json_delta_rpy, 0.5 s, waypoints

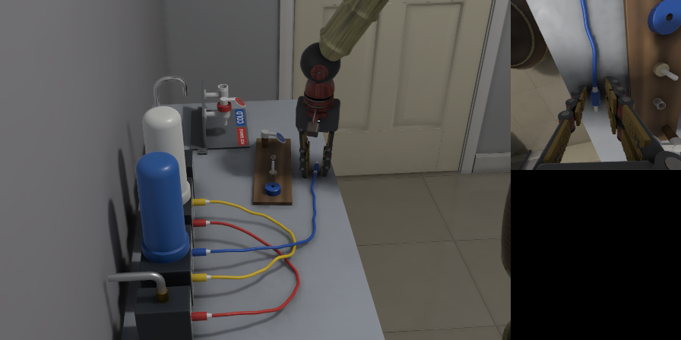R 439 -439 873, -6 -8 -99, 80 -60 0, 30. Camera 1125 622 1717, -37 -74 -56, -89 45 -1

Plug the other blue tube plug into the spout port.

{"arm": {"position": {"x": -1.1, "y": 1.2, "z": -2.5}, "rotation": {"roll": -0.1, "pitch": 0.4, "yaw": -0.2}, "grip": 0.00}}
